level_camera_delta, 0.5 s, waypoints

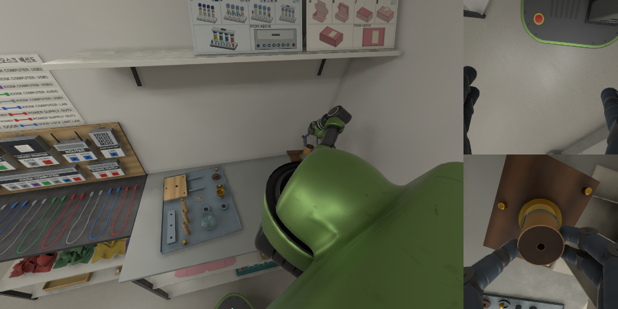R 456 556 714, 1 100 0, 54 0 -84, 38, tips 0 -28 145, 12 28 146, -12 26 146. L -184 874 -217, -9 99 8, 72 13 -68, 126, tips 0 75 145, 12 -74 147, -12 -74 147. Base. Head -47 41. Camera 1616, 0 65 76, 100 0 0

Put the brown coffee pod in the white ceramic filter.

R500515500500500500485t500508499i500492498m500495499 L500500500500500500500 B500500500
